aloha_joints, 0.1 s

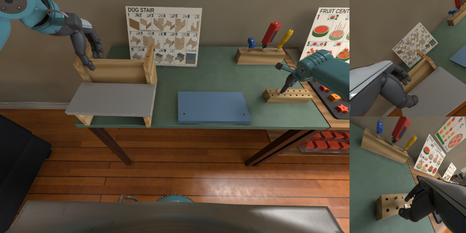R joints 73 49 -77 56 46 -58 65, 621 -510 891, 0 0 -100, 71 -70 0, 12, tips 15 28 124, 15 65 125, 6 43 74. L joints 72 48 -41 119 56 -103 50, 496 240 1122, 1 0 -100, -100 1 -1, 40, tips 14 -19 124, 21 -74 126, 4 -74 125. Torso joints 329. Base. Camera 131 1 1372, 56 1 -83, 2 -100 0
[1.265, 0.837, -0.722, 2.084, 0.980, -1.799, 0.876, 0.42, 0.014, -0.019, 0.124, 0.021, -0.074, 0.126, 0.004, -0.074, 0.125, 1.282, 0.856, -1.352, 0.983, 0.807, -1.005, 1.131, 0.12, 0.015, 0.028, 0.124, 0.015, 0.065, 0.125, 0.006, 0.043, 0.074, 0.329, 0.000, 0.000, 0.000]

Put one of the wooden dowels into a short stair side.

[1.267, 0.837, -0.721, 2.084, 0.982, -1.801, 0.876, 0.42, 0.014, -0.018, 0.124, 0.022, -0.075, 0.126, 0.004, -0.074, 0.126, 1.266, 0.836, -1.365, 0.940, 0.817, -0.963, 1.132, 0.12, 0.015, 0.028, 0.124, 0.015, 0.066, 0.125, 0.006, 0.043, 0.074, 0.328, 0.000, 0.000, 0.000]
